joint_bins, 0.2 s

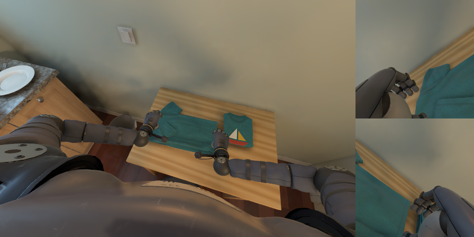R joints 38 38 -105 106 -31 -77 112, 418 -125 863, 38 0 -93, 93 0 38, 42, tips 15 18 124, 21 75 126, 4 75 126, -13 76 122, -28 78 110. L joints 34 49 -94 104 -34 -61 111, 457 207 865, 39 0 -92, -92 0 -39, 42, tips 15 -18 125, 21 -75 125, 4 -76 125, -12 -76 121, -27 -78 109. Torso joints 871. Camera 114 15 1565, 48 11 -87, 22 -98 0

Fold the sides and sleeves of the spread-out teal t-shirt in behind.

131 128 131 127 148 137 120 111 128 128 128 128 128 128 128 128 128 128 128 128 128 128 128 137 120 130 120 157 137 113 112 128 128 128 128 128 128 128 128 128 128 128 128 128 128 128 128
